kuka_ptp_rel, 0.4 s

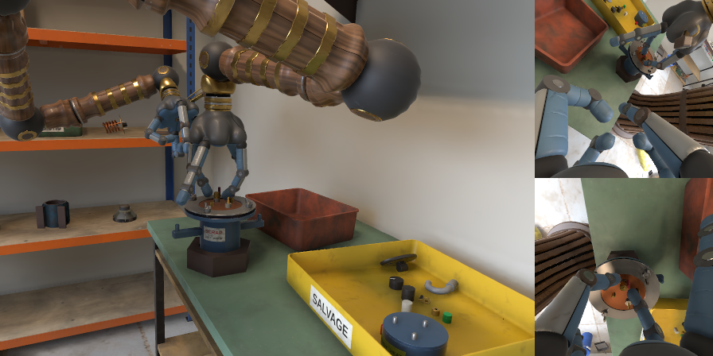R joints 24 69 -95 122 69 -97 155, 459 44 161, 0 0 -100, 55 -84 0, 24, tips 0 -22 179, 146 0 158, 0 22 179, -144 0 159. L joints 87 47 -81 113 101 -99 111, 499 291 219, -11 -76 -65, -10 -64 76, 14, tips 0 0 178, 34 0 132, 0 -34 132, -34 0 132. Torso joints 396. Base. Camera 16 -762 401, 57 79 -22, 82 -58 4

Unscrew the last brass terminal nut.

R: PTP_REL {A1 0.15, A2 -0.02, A3 -0.03, A4 0.06, A5 -0.11, A6 0.19, A7 -0.34}
R: GRIP(12.8)
R: SET_thumb({thumb_x 0.0, thumb_y 6.6, thumb_z 0.1})
R: SET_middle({middle_x 0.0, middle_y -6.6, middle_z 0.0})
L: GRIP(14.0)
